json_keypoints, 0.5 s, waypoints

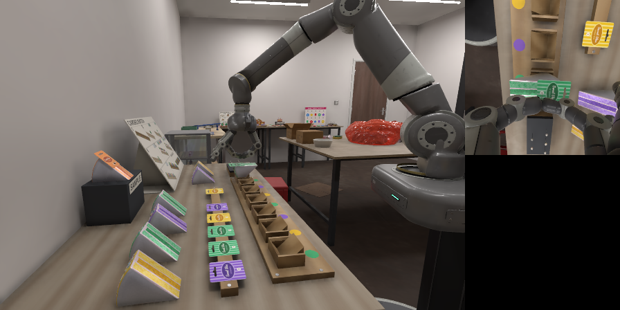R 584 -198 888, 1 1 -100, 95 31 2, 0, tips 0 -13 158, 30 113 166, 0 8 160, -30 114 166. Base. Camera 453 681 1071, 18 -96 -19, -98 -18 -1
{"arm": {"points": [582.4, -199.3, 1008.3, 574.5, -201.3, 888.2, 593.5, -195.1, 888.5], "thumb": [0.0, -13.0, 158.1], "index": [30.3, 113.0, 165.7], "middle": [0.0, 8.2, 160.3], "ring": [-30.3, 113.8, 165.8]}, "base": [0.0, 0.0, 0.000]}

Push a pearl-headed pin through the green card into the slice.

{"arm": {"points": [584.3, -198.3, 1001.1, 575.6, -200.5, 881.0, 594.6, -194.1, 881.2], "thumb": [0.0, -10.6, 157.3], "index": [30.3, 114.7, 165.2], "middle": [0.0, 4.9, 158.7], "ring": [-30.3, 113.7, 165.8]}, "base": [0.4, 0.0, 0.000]}
